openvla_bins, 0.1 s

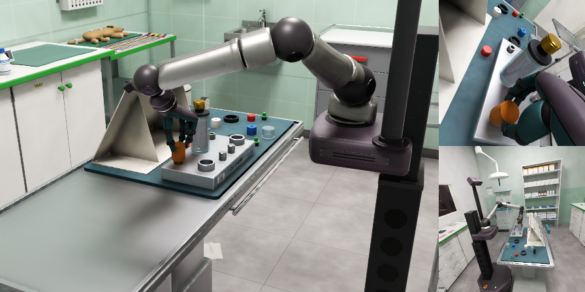R -113 -5 1416, 0 93 38, 61 -30 74, 30, tips 12 24 124, 24 68 125, 6 69 125, -10 43 56, -22 42 51. Base. Camera 635, 0 -93 -37

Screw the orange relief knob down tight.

128 127 128 129 126 127 39 127 125 130 128 129 129 128 130 129 128 128 128 128 128 128 128 128 128
